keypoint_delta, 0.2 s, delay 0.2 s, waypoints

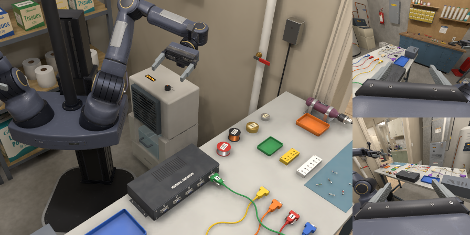R -568 634 874, 95 19 -24, -25 3 -97, 110. L -25 626 1015, -50 22 -84, -87 -9 49, 100. Camera 1817, 0 63 78, 100 0 0

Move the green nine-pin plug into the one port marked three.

R500500500 L511521456551534463538547526
